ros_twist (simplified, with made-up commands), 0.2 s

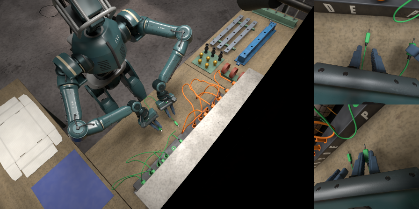R 486 -61 68, 58 19 -79, -25 -88 -39, 11. L 483 54 62, 49 -10 -87, -20 -98 0, 24. Base. Camera 870 -337 1134, -40 31 -86, 72 68 -9

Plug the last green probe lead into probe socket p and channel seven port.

right_twist: {linear: {x: 0.001, y: -0.005, z: 0.003}, angular: {x: 0.12, y: -0.03, z: 0.00}}
right_gripper: {position: 0.000}
left_twist: {linear: {x: 0.015, y: -0.004, z: -0.003}, angular: {x: 0.00, y: 0.00, z: 0.00}}
left_gripper: {position: 0.024}
cmd_vel: {linear: {x: 0.000, y: 0.000}, angular: {z: 0.00}}
